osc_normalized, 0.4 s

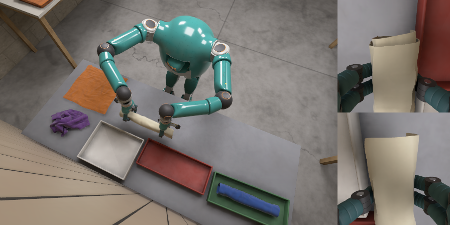R 589 -121 136, 7 0 -100, -100 0 -7, 34, tips 0 -26 145, 12 26 147, -12 26 146. L 590 105 134, 7 0 -100, 100 -2 7, 34, tips 0 26 145, 12 -26 147, -12 -26 146. Base. Camera 894 242 1116, -39 -15 -91, -40 91 2

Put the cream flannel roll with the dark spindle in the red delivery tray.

[0.000, 0.000, 0.000, 0.000, 0.000, 0.000, 0.69, 0.000, 0.000, 0.000, 0.000, 0.000, 0.000, 0.000, 0.000, 0.000, 0.000, 0.000, 0.000, 0.000, 0.000, 0.000, 0.69, 0.000, 0.000, 0.000, 0.000, 0.000, 0.000, 0.000, 0.000, 0.000, 0.044, 0.100, -0.002]
